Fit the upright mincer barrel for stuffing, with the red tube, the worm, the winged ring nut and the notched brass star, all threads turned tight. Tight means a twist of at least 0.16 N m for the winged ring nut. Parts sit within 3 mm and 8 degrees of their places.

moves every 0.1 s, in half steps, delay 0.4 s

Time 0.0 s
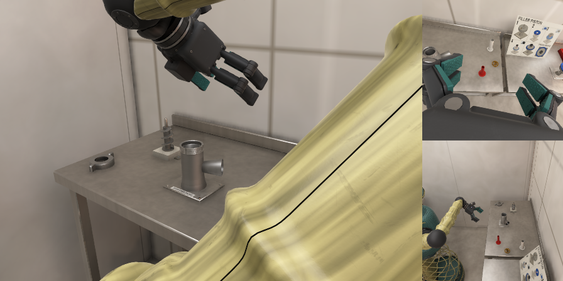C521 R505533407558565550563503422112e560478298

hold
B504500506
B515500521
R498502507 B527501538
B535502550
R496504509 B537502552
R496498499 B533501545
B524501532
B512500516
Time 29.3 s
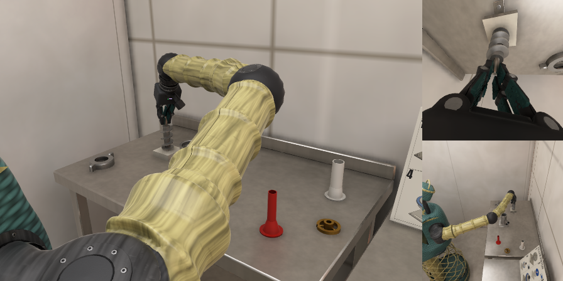C521 R452594567479585548409500460011e518541430

R537444418498526502500e567438448
R540446410498530500500e567440442
R540448410498530500500
R538450412498528500500
R538448412498528500500e548448441
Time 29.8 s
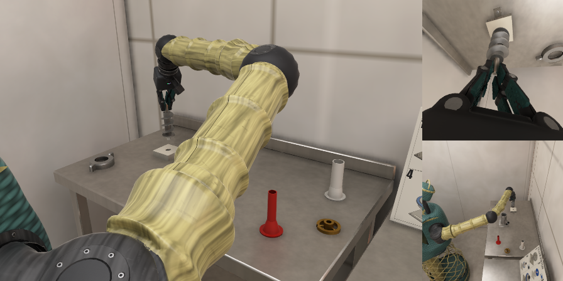C521 R457579556485584552404500471011e530527421

R540450410498530500500e546454441
R541454407498530500500e544456439
R541460407498530500500e540460440
R539464408498528500500e538464440
R534470414498526500500e531470447
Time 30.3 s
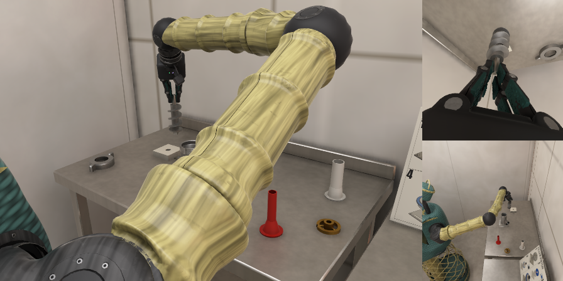C521 R468565531499584554400500499011e545512404

R530478429496522501500e524478458
R518496457496514501500
R508510483498508500500
R501512496
R500504498
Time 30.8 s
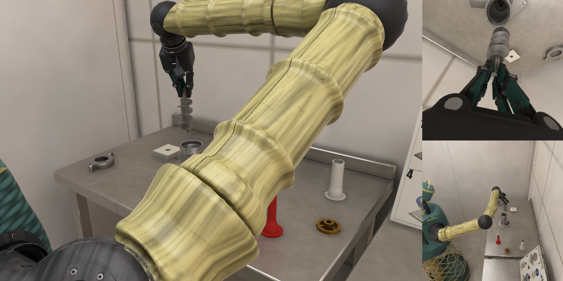C521 R478556507513584553403499524011e555504388

hold
hold
R498496500
hold
hold
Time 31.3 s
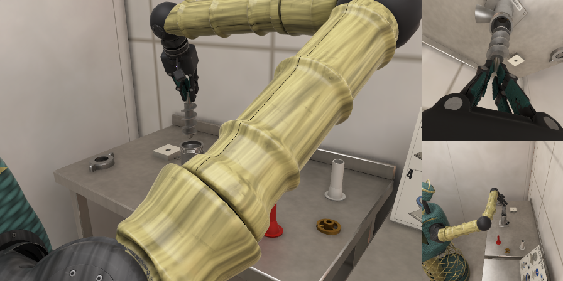C521 R480558503515585551404499529011e556504387

hold
R500514498502506498500
R502532500502510498500
R500542500502508498500e498514512
R498544498500504498500
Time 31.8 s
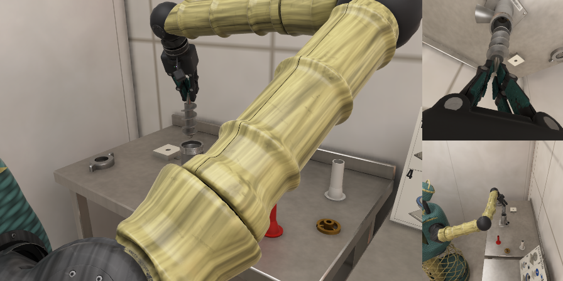C521 R480558503515585551404499529011e556504387

R500546498
R500546498
R497558496e506526513
R498568498e505532518
R500560500
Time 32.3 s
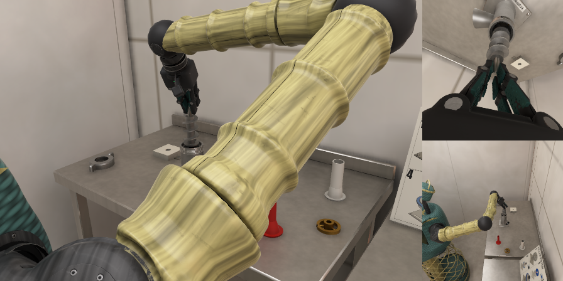C521 R481570504520584551406501535011e555507390

R500540498
R495524497
R496520499
R498518498
R500518498
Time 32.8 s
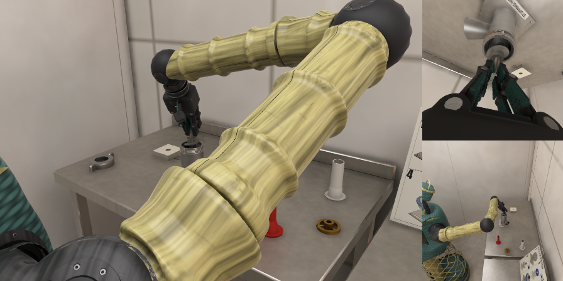C521 R481586504519584551406500535011e556513393

R500518498e503514506
R498514498
R498506498
hold
hold
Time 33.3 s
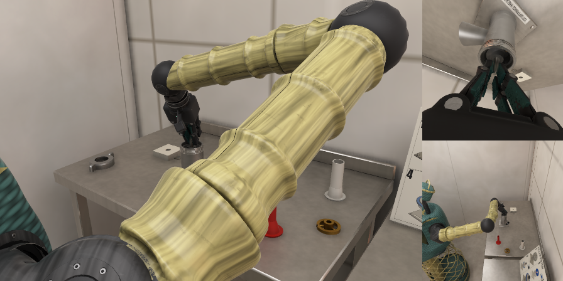C521 R481592504519584551406501535011e556515395

R500504502
R500504502500500500512
hold
hold
hold
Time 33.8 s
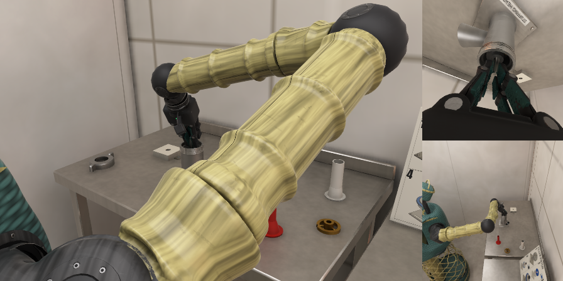C521 R481593503519584551406501535011e556515395

hold
hold
R500478498
R503458495500502500521
R525448480496502503500e522486469
R551454460491504505500e543496449
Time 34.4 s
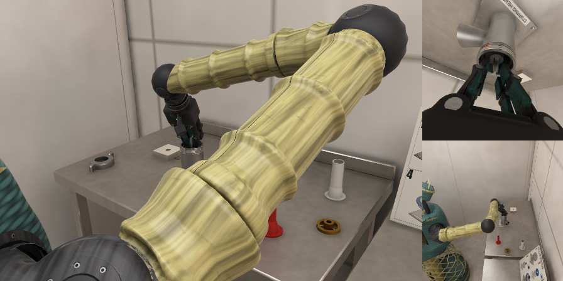C521 R481593504519584551406501535023e556516395

R573468447487506508500e555504436
R583488442485506508500e559514431
R583510442485506506500e559524433
R580526440485506506500e555528436
R582534440485506508500e554534436
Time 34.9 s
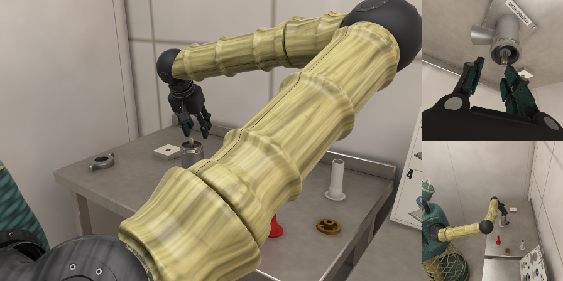C521 R489583498518586547407500537044e564513384

R582536440485506508500e552540436
R580534440485506506500e546538437
R581534442485506506500e542538438
R579534442485506506500e539538436
R580536440485506506500e535540436
